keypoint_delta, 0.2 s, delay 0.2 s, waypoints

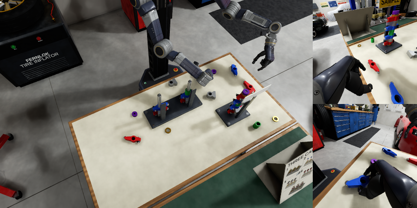R 283 1074 830, -27 88 39, 82 0 58, 24, tips 15 20 124, 15 73 125, 6 44 74, -10 40 66, -21 39 59. L 632 987 842, -45 88 -15, -30 0 95, 30, tips 15 -16 125, 15 -78 126, 6 -44 74, -10 -40 66, -22 -39 60. Base. Camera 1094, -2 87 50, 100 2 0

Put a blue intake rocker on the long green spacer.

R501502500502499503494500497t500503500i500495500m500500500r500500500l500500499 L500500501501500494499500503t500500500i500501500m500500500r500500500l500500500 B500500500
